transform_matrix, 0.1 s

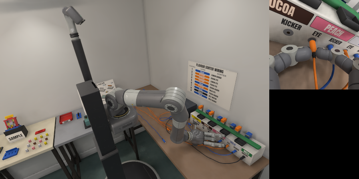R 594 -331 46, 89 -31 -32, -13 -87 47, 5, tips 0 -16 157, 30 95 176, 0 12 160, -30 95 176. Base. Camera -148 -779 882, 36 82 -45, 88 -46 -14
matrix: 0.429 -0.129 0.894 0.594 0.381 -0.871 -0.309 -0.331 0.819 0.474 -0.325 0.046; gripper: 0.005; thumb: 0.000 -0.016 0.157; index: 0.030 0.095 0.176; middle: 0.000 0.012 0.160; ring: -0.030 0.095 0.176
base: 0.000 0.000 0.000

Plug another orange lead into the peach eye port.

matrix: 0.430 -0.130 0.893 0.595 0.381 -0.871 -0.310 -0.332 0.818 0.474 -0.325 0.046; thumb: 0.000 -0.017 0.157; middle: 0.000 0.013 0.160
